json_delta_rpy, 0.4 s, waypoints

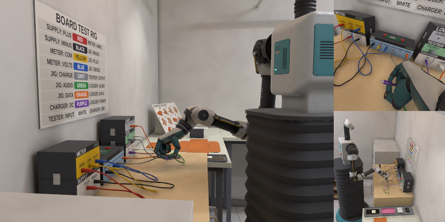R 418 -219 918, 14 42 -90, 95 -31 0, 0, tips 17 35 106, 19 56 109, 7 45 64, -10 43 56, -22 42 52. Base. Camera 604 843 1198, -18 -98 -8, -98 18 -1

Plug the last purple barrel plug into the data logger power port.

{"arm": {"position": {"x": 1.6, "y": -2.3, "z": 0.0}, "rotation": {"roll": 0.1, "pitch": 0.2, "yaw": 0.3}, "thumb": {"thumb_x": 0.7, "thumb_y": 5.4, "thumb_z": -2.6}, "index": {"index_x": 0.9, "index_y": -5.2, "index_z": -2.5}, "middle": {"middle_x": 0.0, "middle_y": 0.0, "middle_z": 0.1}, "ring": {"ring_x": -0.2, "ring_y": -0.3, "ring_z": -0.5}, "little": {"little_x": 1.1, "little_y": -0.9, "little_z": -0.2}}, "base": {"forward": 0.0, "left": 15.1, "turn_left": -1.7}}
